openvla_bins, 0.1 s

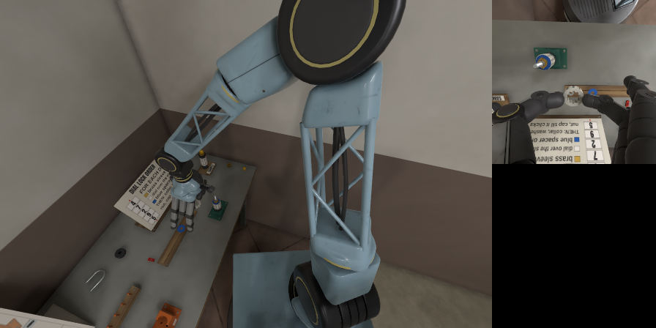R -200 158 734, 2 67 74, -34 70 -62, 27, tips 0 -28 158, 30 94 177, 0 23 160, -30 108 171. Base. Camera 820, 0 -65 -76

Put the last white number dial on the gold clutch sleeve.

138 120 133 128 128 128 21 128 128 128 128 128 128 128 128 128 128 128 128 128 128 128
